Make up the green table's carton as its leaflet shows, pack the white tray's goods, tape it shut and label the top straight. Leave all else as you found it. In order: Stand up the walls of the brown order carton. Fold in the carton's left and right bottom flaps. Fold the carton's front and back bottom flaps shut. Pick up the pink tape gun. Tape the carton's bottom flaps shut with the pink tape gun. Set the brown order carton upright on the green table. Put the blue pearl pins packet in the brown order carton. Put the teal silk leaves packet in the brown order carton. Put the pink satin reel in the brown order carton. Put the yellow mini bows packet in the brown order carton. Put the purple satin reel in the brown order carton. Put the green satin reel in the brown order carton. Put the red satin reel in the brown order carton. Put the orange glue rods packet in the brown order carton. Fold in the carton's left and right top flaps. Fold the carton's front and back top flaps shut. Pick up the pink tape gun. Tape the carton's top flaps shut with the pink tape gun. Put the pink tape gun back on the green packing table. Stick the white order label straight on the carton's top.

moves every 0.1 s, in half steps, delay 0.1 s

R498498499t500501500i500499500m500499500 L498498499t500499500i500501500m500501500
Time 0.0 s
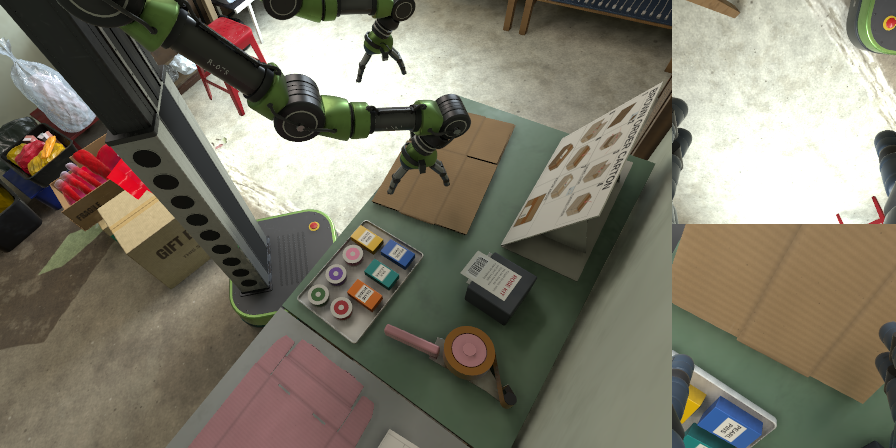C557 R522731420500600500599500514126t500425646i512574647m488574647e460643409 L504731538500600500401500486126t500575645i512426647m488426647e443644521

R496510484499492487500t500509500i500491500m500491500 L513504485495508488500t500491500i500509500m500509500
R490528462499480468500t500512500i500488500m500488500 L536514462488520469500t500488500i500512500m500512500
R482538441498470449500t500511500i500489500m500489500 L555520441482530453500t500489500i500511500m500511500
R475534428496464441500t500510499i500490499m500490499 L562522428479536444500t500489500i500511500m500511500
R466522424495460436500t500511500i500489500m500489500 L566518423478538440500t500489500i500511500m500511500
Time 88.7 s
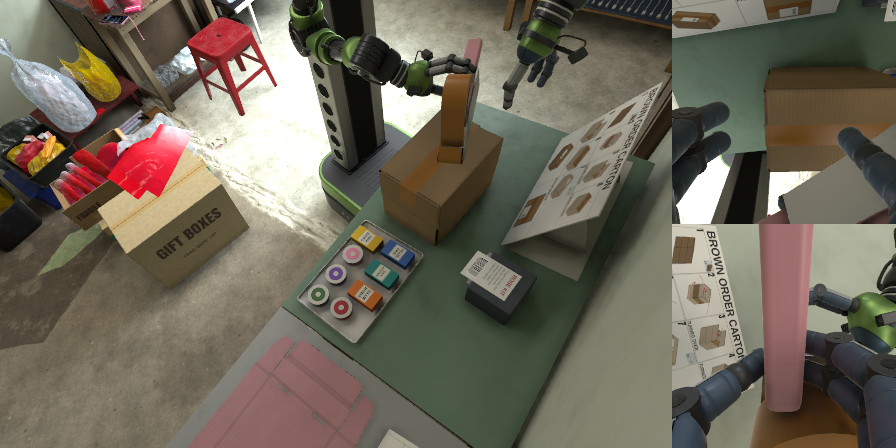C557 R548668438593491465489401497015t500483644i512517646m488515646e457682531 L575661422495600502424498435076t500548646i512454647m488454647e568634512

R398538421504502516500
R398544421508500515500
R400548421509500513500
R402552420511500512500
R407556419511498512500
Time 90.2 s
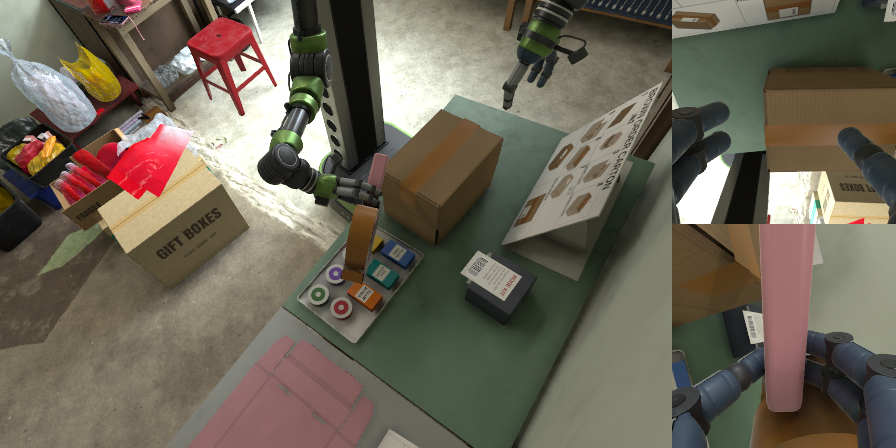C557 R489704388594519471510406468015t500483644i512517646m488515646e456676482 L575662422496600502424498435076t500548646i512454647m488454647e568634512

hold
R487504494
hold
hold
hold
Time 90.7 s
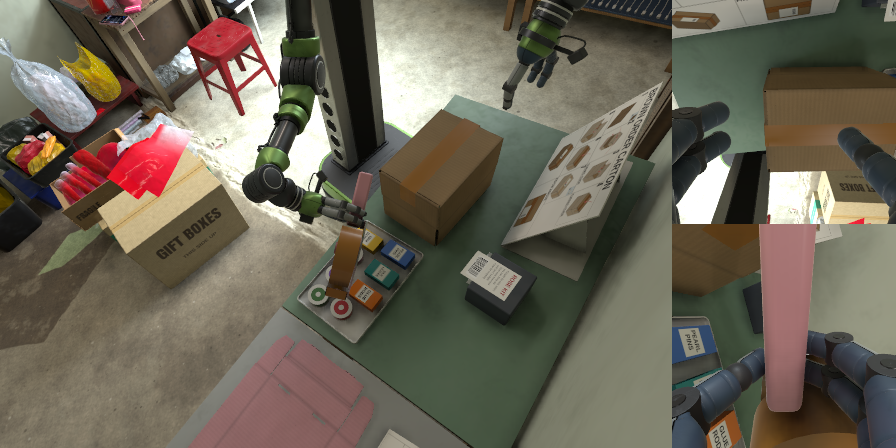C557 R483708383593526472514408463015t500483644i512517646m488515646e454674477 L575661422496600502424498435076t500548646i512454647m488454647e568634512

B500498501
B500493505
B499486511
R498496501 B499478518
B499470523
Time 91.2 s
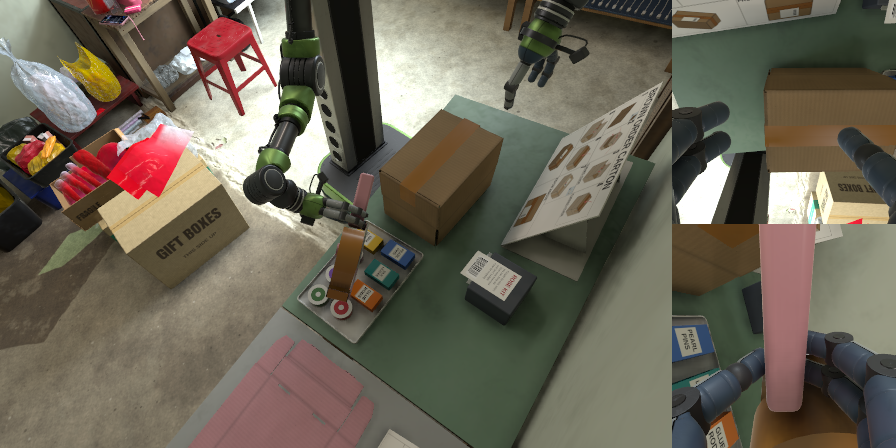C557 R484708380593526474515408463015t500483644i512517646m488515646e452674472 L576662422495600501426498433076t500548646i512454647m488454647e566634511

Rt500531483m500478490 B498463528
B498457532
B498452536
B499448540
B499445543
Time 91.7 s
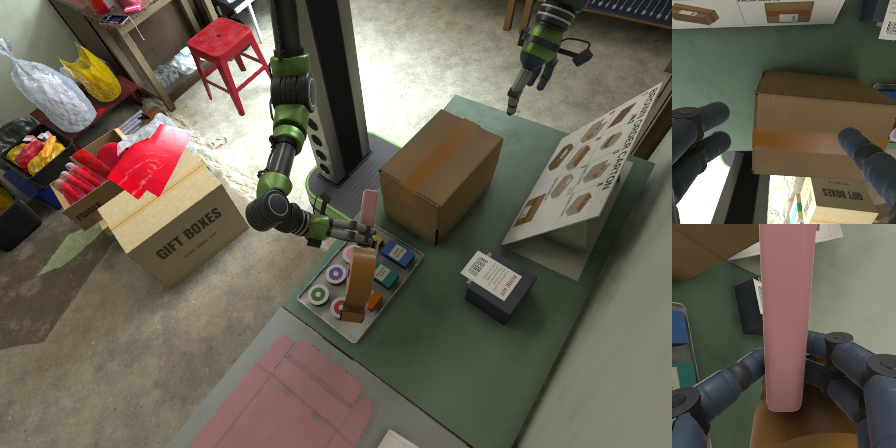C557 R489708366596526485519408465015t500483644i512517646m488515646e447674452 L575661418495600501434498425076t500548646i512454647m488454647e554634505

B499443545
B498441546
B498440546
B499440545
B499442544
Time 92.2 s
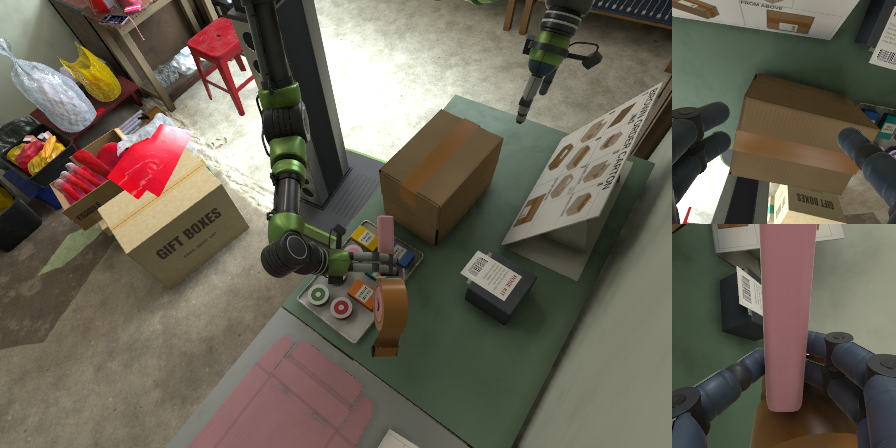C557 R501708347597526502525408469015t500483644i512517646m488515646e445674424 L577661413495600500448498414076t500548646i512454647m488454647e541634495

B498445543
B498449540
B499453536
B499459532
B499465528
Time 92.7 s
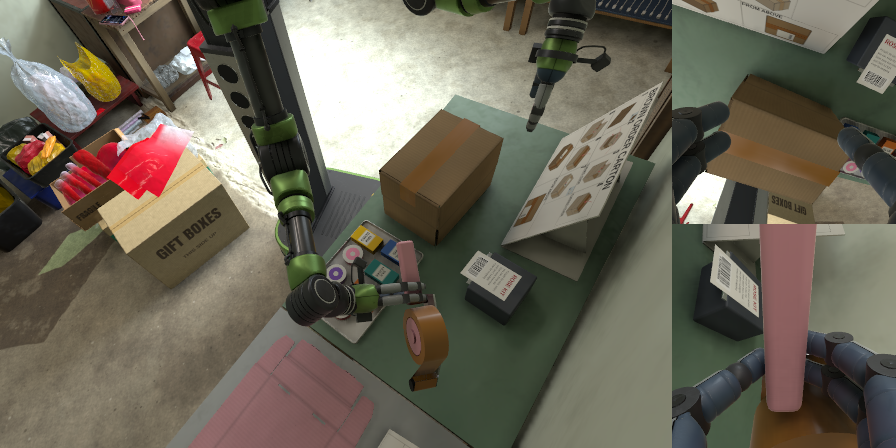C557 R514708331595526516529408473015t500483644i512517646m488515646e446674401 L579661408495600499462498408076t500548646i512454647m488454647e532634485

B499471522
B499478517
B499486511
B499494505
hold
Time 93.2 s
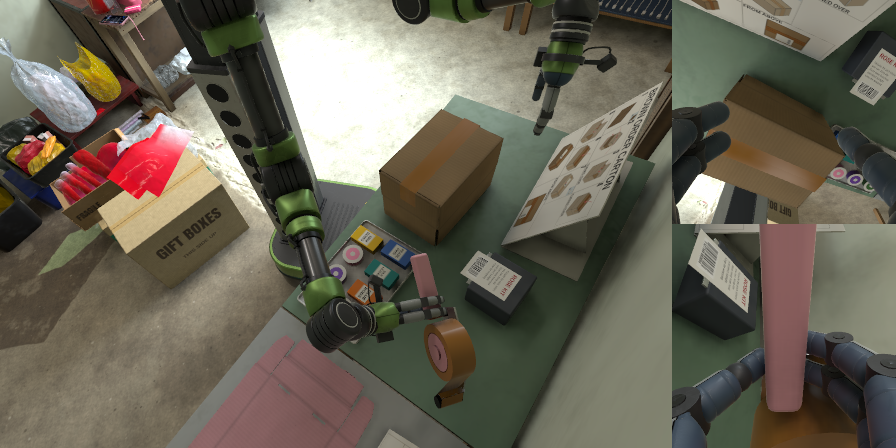C557 R521709325594526523531408475015t500483644i512517646m488515646e448674392 L580662406495600499468498405076t500548646i512454647m488454647e529635481

hold
hold
hold
hold
R495530496497498503500
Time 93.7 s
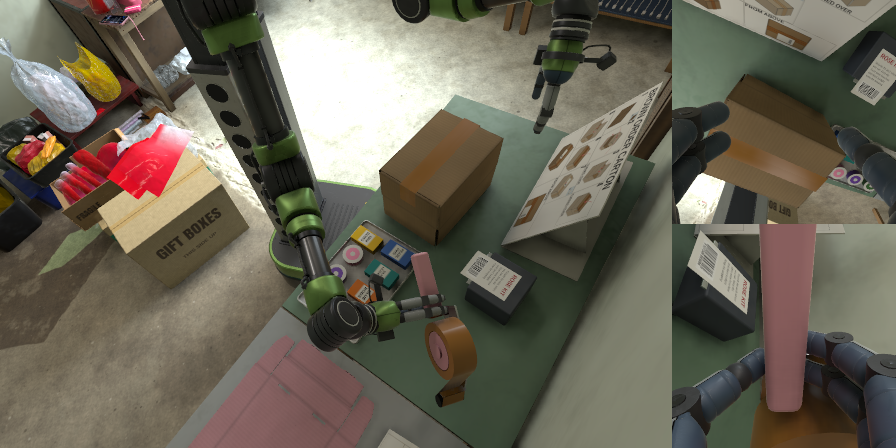C557 R521708326594526523531408475015t500483644i512517646m488515646e448674392 L580662407495600499468498405076t500548646i512454647m488454647e528634480

R496562493495494509500
R495582490491484516500
R496578486487474523500
R496560484484464527500
R496540484481458530500
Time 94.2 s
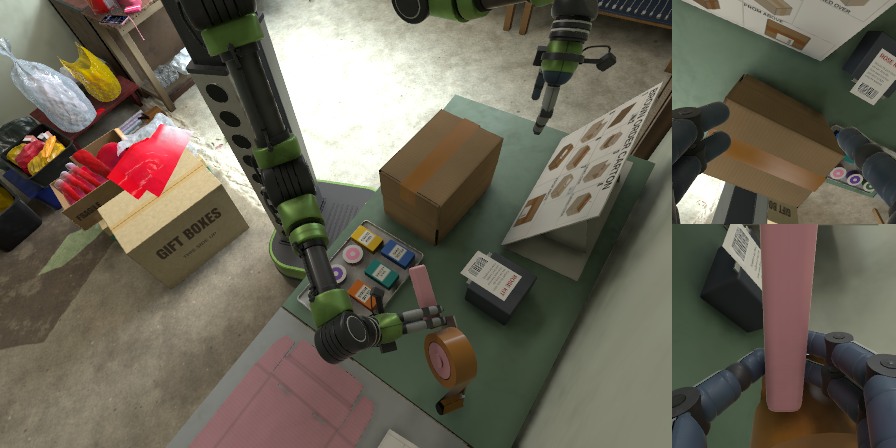C557 R520722324589535531541411482015t500483644i512517646m488515646e452668383 L580661407495600499468498405076t500548646i512454647m488454647e528634480

R498524487477456531500
R497514489475456530500
R498510491473456530500
R498510491471456527500
R500512492469456527500
